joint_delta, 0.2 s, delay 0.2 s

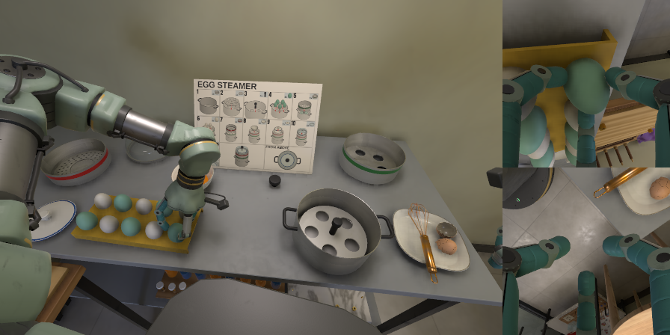R joints 134 70 -121 127 -108 111 -97, 351 -348 217, 0 0 -100, 41 -91 0, 36, tips 0 -26 146, 22 13 147, -22 13 147. L joints 105 41 -128 118 -108 98 -101, 348 275 57, -33 26 -91, -76 -65 9, 40, tips 0 28 147, 24 -14 147, -24 -14 147. Torso joints 377. Base. Head 14 44. Camera 105 19 565, 70 17 -70, 24 -97 0

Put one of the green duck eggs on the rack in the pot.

R500500500500500500500499t500500500i500500499m501499499 L499500500500499499500483t500492497i488507495m511507495 B500500500
